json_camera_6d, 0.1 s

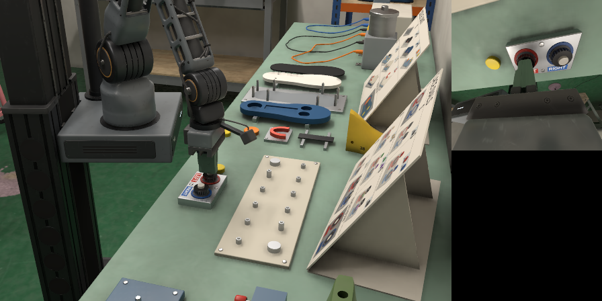R -39 36 1163, 2 89 45, -29 44 -85, 0. Base. Camera 1469, -1 -89 -46
{"arm": {"position": [-0.039, 0.036, 1.163], "rotation": [0.955, 0.115, -0.272, -0.295, 0.440, -0.848], "gripper": 0.000}, "base": [0.000, 0.000, 0.000]}

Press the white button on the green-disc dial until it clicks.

{"arm": {"position": [-0.039, 0.041, 1.166], "rotation": [0.955, 0.124, -0.268, -0.295, 0.443, -0.847], "gripper": 0.000}, "base": [0.000, 0.000, 0.000]}
